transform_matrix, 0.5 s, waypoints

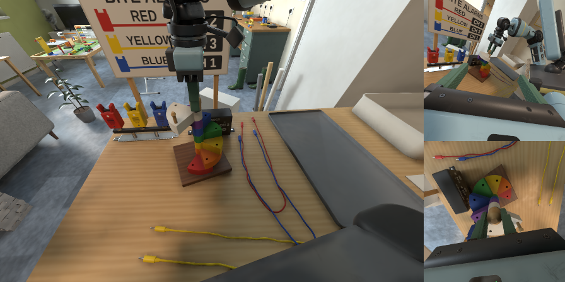R 528 -63 238, 0 0 -100, -98 22 0, 28. L 317 323 329, 46 -88 -7, -86 -46 23, 110. Base. Head -15 46. Camera 218 -21 421, 67 -18 -72, -26 -97 0
right matrix: -0.220 -0.976 0.002 0.528 -0.976 0.220 -0.002 -0.063 0.002 -0.002 -1.000 0.238; gripper: 0.028
left matrix: 0.238 -0.855 0.461 0.317 0.047 -0.463 -0.885 0.323 0.970 0.232 -0.070 0.329; gripper: 0.110
base: 0.000 0.000 0.000
head: -0.264 0.804

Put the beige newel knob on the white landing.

right matrix: -0.217 -0.976 0.002 0.529 -0.976 0.217 -0.001 -0.061 0.000 -0.002 -1.000 0.234; gripper: 0.048
left matrix: 0.238 -0.855 0.461 0.318 0.048 -0.463 -0.885 0.323 0.970 0.233 -0.070 0.328
head: -0.267 0.803
